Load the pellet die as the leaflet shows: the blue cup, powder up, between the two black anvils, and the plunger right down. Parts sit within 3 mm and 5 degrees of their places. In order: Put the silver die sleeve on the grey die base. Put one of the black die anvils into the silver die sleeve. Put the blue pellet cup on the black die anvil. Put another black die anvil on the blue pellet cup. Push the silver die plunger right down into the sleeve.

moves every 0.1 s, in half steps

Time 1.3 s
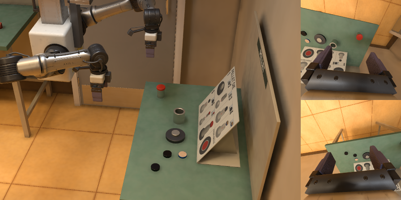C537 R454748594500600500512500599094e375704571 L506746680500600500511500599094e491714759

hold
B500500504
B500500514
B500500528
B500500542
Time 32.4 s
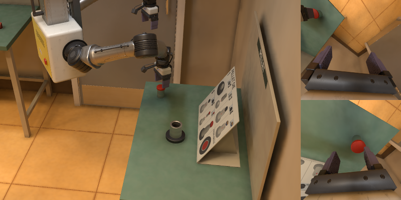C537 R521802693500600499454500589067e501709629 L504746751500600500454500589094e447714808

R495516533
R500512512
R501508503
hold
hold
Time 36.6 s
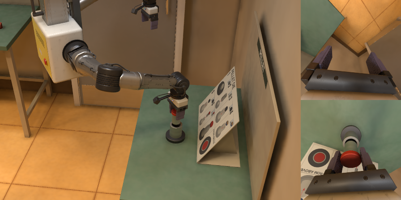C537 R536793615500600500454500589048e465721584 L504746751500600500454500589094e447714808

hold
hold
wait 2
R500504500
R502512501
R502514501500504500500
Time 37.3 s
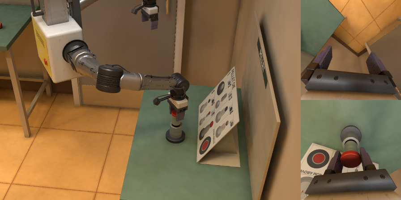C537 R536795615500600500454500589048e466723584 L504746751500600500454500589094e447714808

R502510501500508500500
R501508498500518500500
R501510498500528500500
R500512500500530500500
R500512500500526500500
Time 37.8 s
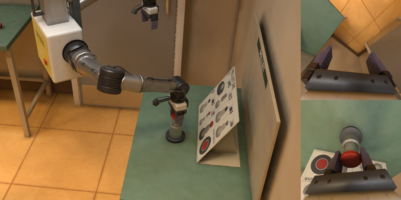C537 R537799615500600500471500596048e467724584 L504746751500600500454500589094e447714808

R500508500500516500500
R500508500500506500518
R500504500
hold
hold
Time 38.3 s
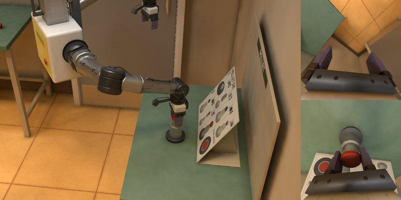C537 R537800615500600500478500597048e467724584 L504746751500600500454500589094e447714808

hold
hold
hold
hold
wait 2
R500474500
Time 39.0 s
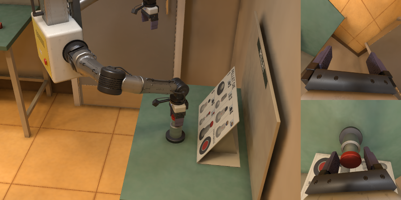C537 R537801615500600500477500597066e467725584 L504746751500600500454500589094e447714808

R497446498500500500528
R473422490
R447416480
R421430470
R411456468
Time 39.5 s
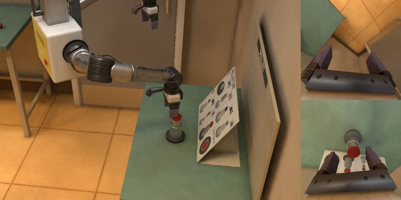C537 R527783611501600500477501597079e455710584 L504746751500600500454500589094e447714808

R425478475
R450490482
R475496491
hold
hold
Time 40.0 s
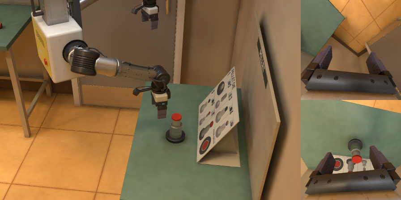C537 R515780607501600500477500597094e443703584 L504746751500600500454500589094e447714808

hold
hold
hold
hold
hold
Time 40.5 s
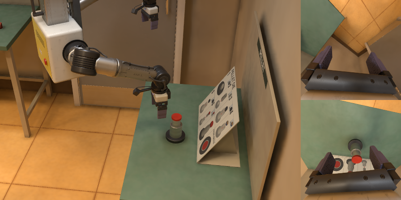C537 R515780607500600500477500597094e443703584 L504746751500600500454500589094e447714808

hold
hold
hold
hold
hold
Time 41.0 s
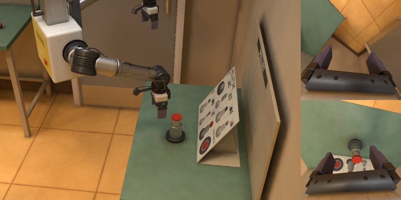C537 R516780607500600500477500597094e443703584 L504746751500600500454500589094e447714808

done
